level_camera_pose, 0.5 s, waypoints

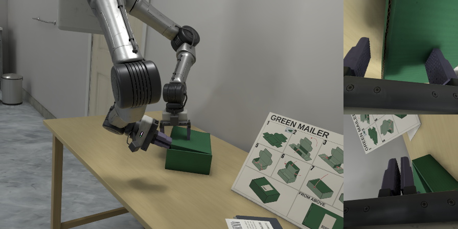R 29 385 1040, 95 31 -1, -31 95 1, 6. L 67 446 1284, 15 99 -1, 99 -15 -6, 90. Base. Camera 542, 3 27 96, 99 -11 0
R507596510595531499469595501006 L517612571515599499599485494090 B500500500

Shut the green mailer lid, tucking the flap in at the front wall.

R514596481595531497469595503035 L516616571514599499599486494090
